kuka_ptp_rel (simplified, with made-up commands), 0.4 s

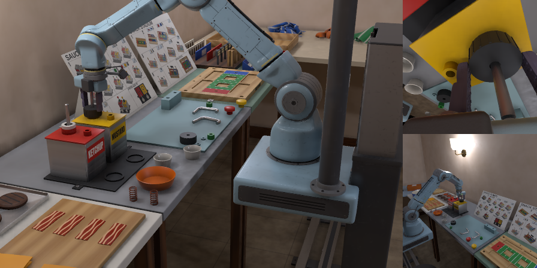R joints 2 43 22 82 -36 68 -67, 635 113 156, 0 -1 -100, 95 -31 0, 53. Torso joints 513. Base. Camera -178 1432 688, 32 -87 -38, -94 -34 -1

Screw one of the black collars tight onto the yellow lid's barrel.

PTP_REL {A1 -7.77, A2 1.25, A3 -11.23, A4 -4.90, A5 9.04, A6 1.57, A7 41.84}
GRIP(47.5)
